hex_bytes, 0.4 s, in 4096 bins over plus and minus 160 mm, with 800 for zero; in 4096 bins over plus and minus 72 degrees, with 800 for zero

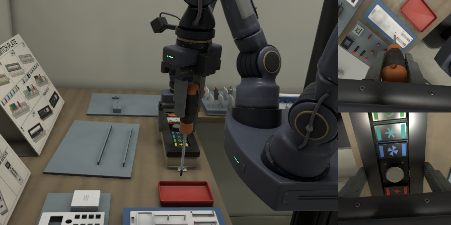R 59 473 1013, 0 100 1, -100 0 -10, 94. L 54 249 626, 0 100 1, 73 -1 69, 33. Base. Camera 529, 3 38 92, 100 -7 0

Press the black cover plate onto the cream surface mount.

80480287B8008008003D5800800800800800800FFF800800800
